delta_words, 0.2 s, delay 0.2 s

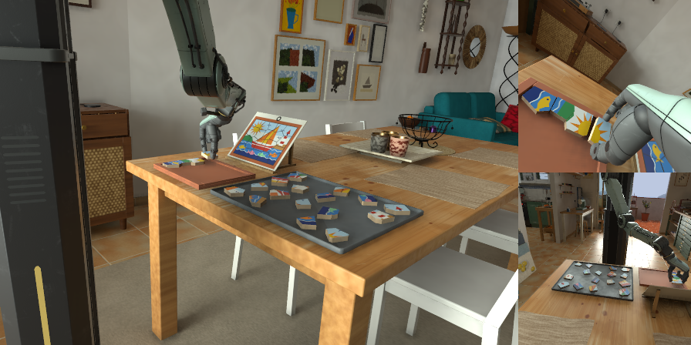R -170 317 1375, -4 100 7, -53 -7 85, 33, tips 20 20 149, 20 90 150, 8 54 76, -14 51 67. Base. Camera 371, 1 27 96, 100 -5 0

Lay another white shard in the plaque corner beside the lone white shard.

R left 10 away 13 ccw 3 close 15t500511498i501489498m500500500r500500500 B500500500
